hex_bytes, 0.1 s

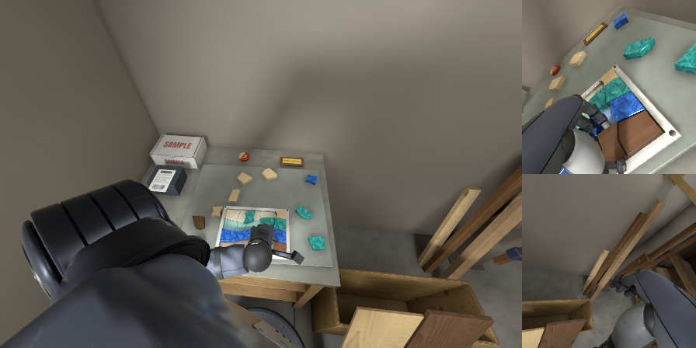R 559 298 24, 0 100 0, 64 0 77, 96, tips 15 -12 123, 21 106 124, 4 106 125, -13 107 122, -28 104 102. L 21 702 264, 0 100 0, -14 0 -99, 30, tips 15 -16 124, 15 -75 125, 7 -45 63, -10 -42 56, -22 -42 51. Head 40 50. Camera 737, 0 77 64, 100 0 0

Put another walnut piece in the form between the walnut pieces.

800800800800800800000800800800800800800800800800800800800800800800800800800800800800D6C7F388080D7F377381A800800800800800800800800800800800
